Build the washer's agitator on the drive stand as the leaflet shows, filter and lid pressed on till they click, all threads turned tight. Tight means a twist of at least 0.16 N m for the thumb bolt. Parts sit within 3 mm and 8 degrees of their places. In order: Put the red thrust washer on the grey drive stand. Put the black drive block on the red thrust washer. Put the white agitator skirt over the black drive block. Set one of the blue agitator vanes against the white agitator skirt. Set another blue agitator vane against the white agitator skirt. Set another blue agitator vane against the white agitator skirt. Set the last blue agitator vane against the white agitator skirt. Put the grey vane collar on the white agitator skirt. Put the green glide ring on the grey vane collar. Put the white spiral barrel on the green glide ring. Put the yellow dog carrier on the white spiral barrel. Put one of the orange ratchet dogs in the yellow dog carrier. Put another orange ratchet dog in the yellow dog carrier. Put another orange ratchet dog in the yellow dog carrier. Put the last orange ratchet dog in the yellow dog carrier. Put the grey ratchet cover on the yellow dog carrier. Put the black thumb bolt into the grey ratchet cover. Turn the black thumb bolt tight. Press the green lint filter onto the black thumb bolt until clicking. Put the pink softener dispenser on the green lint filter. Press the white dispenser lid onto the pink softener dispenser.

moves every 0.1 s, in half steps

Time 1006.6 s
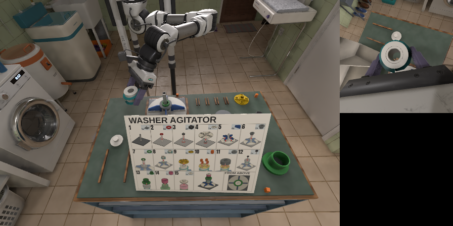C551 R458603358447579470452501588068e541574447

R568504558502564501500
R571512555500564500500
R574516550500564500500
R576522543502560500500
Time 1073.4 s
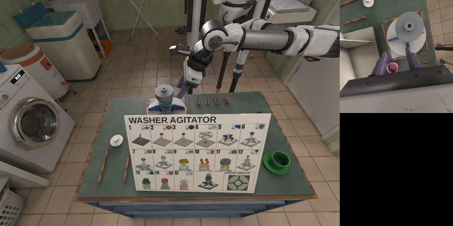C551 R506604360459591501500499600046e619562367

R606520443500450484500
R608524453503452485500
R612526460504452485500
R613526466506452484500
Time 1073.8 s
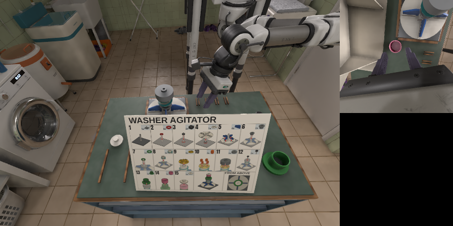C551 R528608350471595491466499594046e632558379

R613528474506452484500e550490560
R616532484507454486500
R615534490509454485500
R615536499511452487500
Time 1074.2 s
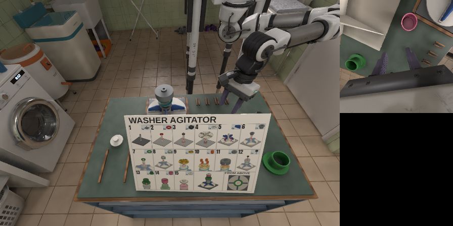C551 R552615346484598488437499578046e642557392

R613536505511452487500
R611538516512454489500
R610540522512456491500
R606542530512456491500
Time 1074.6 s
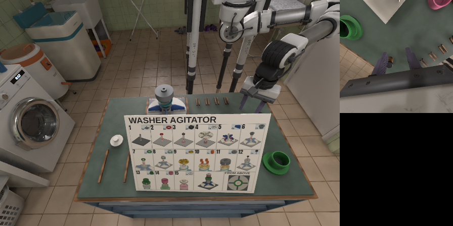C551 R574622349495600493415499553046e650556406

R597540536513458493500
R579534536511464495500
R556524527507474496500
R533514517505486497500
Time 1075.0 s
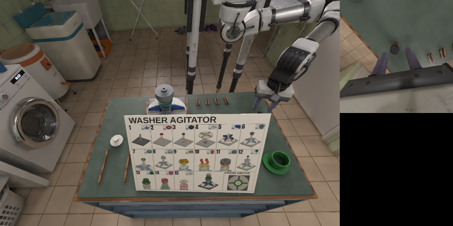C551 R591629356499600500405499530046e654557419

hold
R502502501
R500500500500500500500
R500500500
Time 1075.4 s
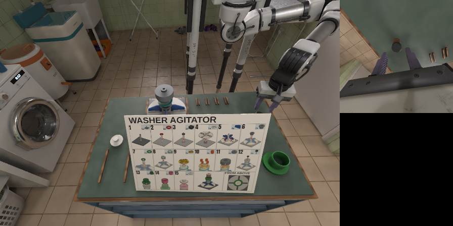C551 R592630357500600501404500528046e655557420

R500504500
R500512500
R500524500
R500536500
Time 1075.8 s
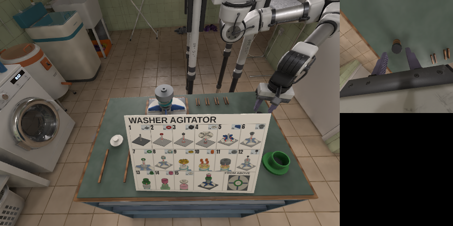C551 R592633357500600501404500528046e655558420

R500542502498498500500
R500540502
R500530500
R500518500
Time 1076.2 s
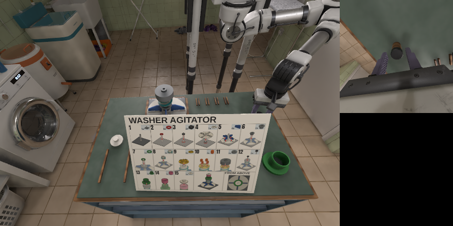C551 R592641357500600500404500527046e655561419

R500508500
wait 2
R500500500500500500460
R500500500500500500460
R500500500500500500460
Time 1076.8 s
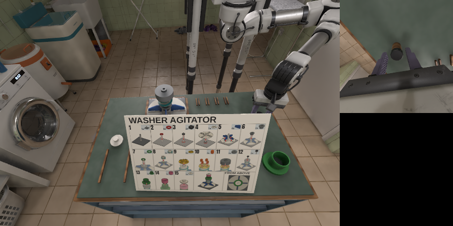C551 R592641357500600500404500527046e656562418

hold
R500500500500500500460
R500500500500500500471
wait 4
R500492500
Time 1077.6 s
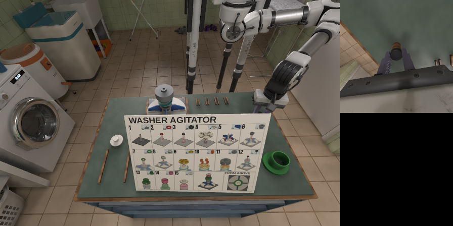C551 R592641357500600500404500527028e656562418

R500482500
R500464500
R500452500
R496442501
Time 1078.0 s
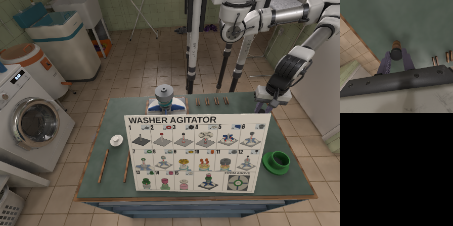C551 R592636357500600500404500527028e655559420

R490440502
R468444506502496500500
R445450509502490500500e484472469
R421458513500484500500
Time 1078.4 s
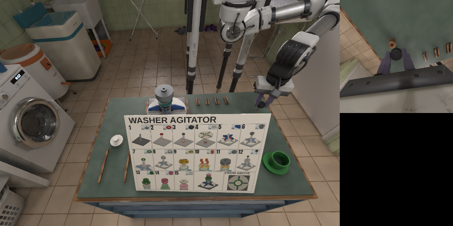C551 R587623358500600501403500524028e653552418

R405462515500480500500e476488434
R397464517500480500500e468498419
R395464517500478502500e461494417
R399460516500476502500e454498414
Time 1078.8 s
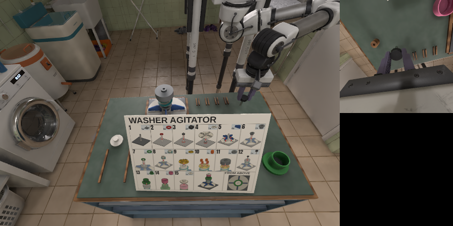C551 R569617361501600500401501512028e646550403

R399458518500476500500e448494414
R399456518500474500500e439502410
R401454516500474500500e430490416
R401454516500472502500e424496418
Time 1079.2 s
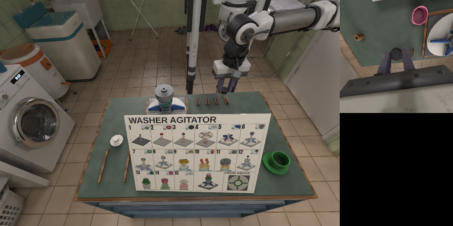C551 R549608364501600500400501494028e634549385

R399454516500470502500e416486426
R399456516500468500500e408492426
R399458516500468500500e402482437
R399462518500466500500e399492440
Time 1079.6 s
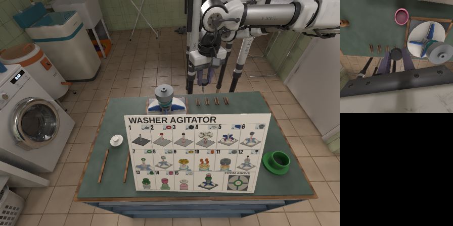C551 R526598368501600500405501470028e616546370

R398468519500464502500e396482453
R393478518500462502500e393490456
R393488518500462500500e390492463
R397502517500464500500e394494472
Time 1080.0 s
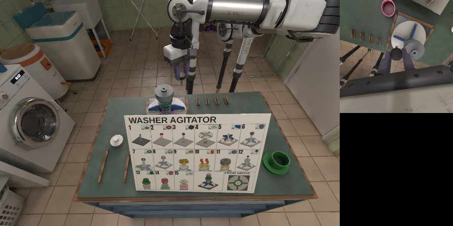C551 R505593371501600501416501446028e593544361

R405512515500466500500e405490484
R429518511500474502500e429506487
R455516509499484502500e453526483
R480510503499492502500e478526487
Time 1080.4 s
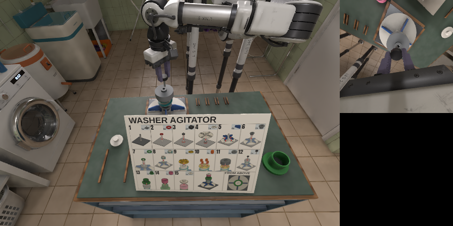C551 R490596374501600501427501431028e578545357

hold
R500500500
hold
hold
R500502500
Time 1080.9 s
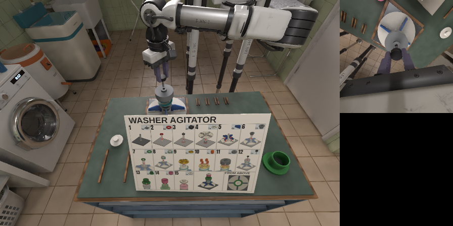C551 R489596374500600500428500430028e577546357

R500506500500500498500
R500512500
R500516500
R500516500
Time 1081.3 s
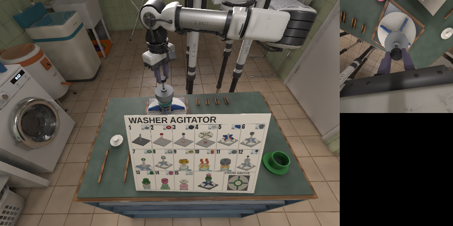C551 R489598374501600500428501430028e576547356

R500516500
R500512500
R500508500
R500504500
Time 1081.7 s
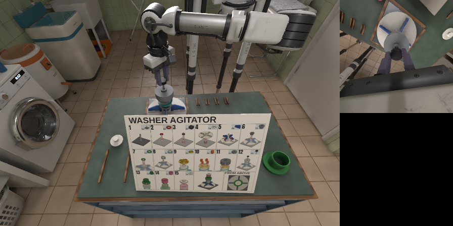C551 R489601374501600500428501431028e576548356

hold
hold
hold
R500504500
R500510500
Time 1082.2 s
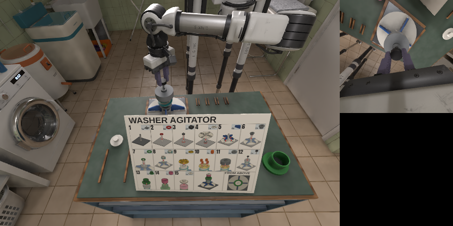C551 R489601374501600500428501431028e576548356

R500518500
R500524500
R500524500
R500522500
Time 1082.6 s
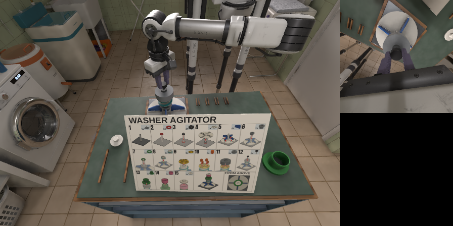C551 R489606374501600500428501430028e576550355

R500514500
R500508500500508500500
R500504500500546500500
R500504500502590500500e495536489
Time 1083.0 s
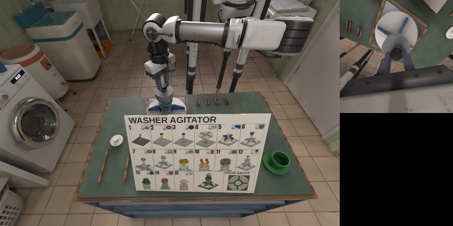C551 R489607374501600500425500434028e576551355

R500504500502616500500
R500504500500622500500
R500504502500624500500
R499504502500624500500e491542490
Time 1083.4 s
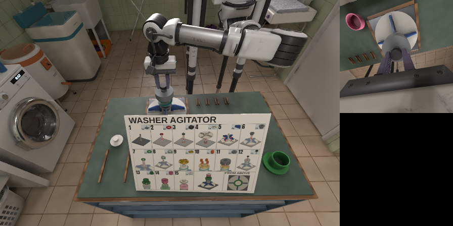C551 R488607374500600500402501517028e575558353

R499504502500624500500
R499504502500622500500e498506499
R499504502500622500500
R501504504500622500500
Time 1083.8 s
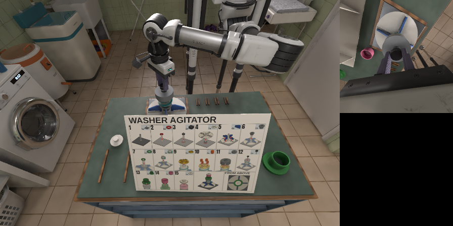C551 R488607374500600500448500586028e575562352

R501504504500624500500e500496502
R501504504500624500500
R501504504500624498500
R501504504500624498500e500498500
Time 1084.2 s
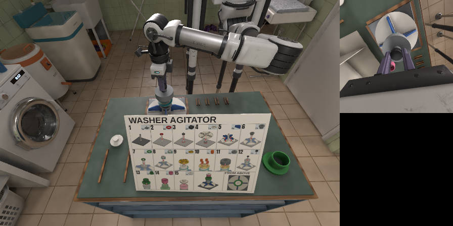C551 R488607374500600500531500595028e574563351

R501504504500624500500
R501504504502622500500e500508498
R501504504502622500500e498498500
R503504503500624500500e502494501
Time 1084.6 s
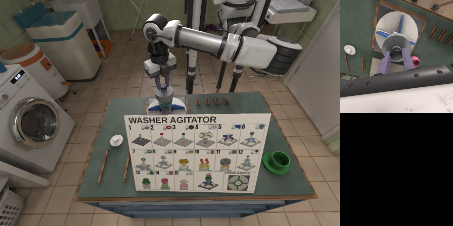C551 R488607374500600501592500539028e574563352

R503504503500624500500
R503504503502624500500e500494502
R503504503502622500500
R502504501502622500500e500492502
